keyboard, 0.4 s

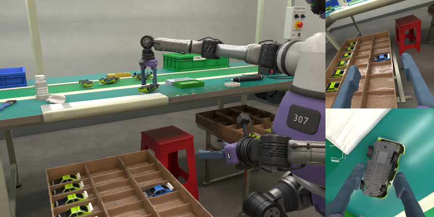R -76 274 1471, 0 100 0, -82 0 57, 56. L 145 344 755, -49 35 80, 85 0 52, 78. Camera 1074, -1 27 96, 100 2 0

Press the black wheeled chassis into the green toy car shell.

R> a5 f2 w4
